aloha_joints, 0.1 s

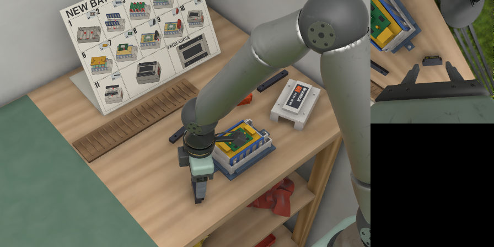R joints -1 27 17 126 -16 29 -29, 429 114 57, 0 0 -100, -87 50 0, 69. Torso joints 525. Base. Camera -104 582 1065, 51 -41 -75, -63 -78 0
[-0.023, 0.474, 0.302, 2.195, -0.285, 0.504, -0.505, 0.63, 0.525, 0.000, 0.000, 0.000]

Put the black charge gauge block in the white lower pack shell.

[-0.030, 0.488, 0.294, 2.195, -0.293, 0.489, -0.498, 0.63, 0.525, 0.000, 0.000, 0.000]
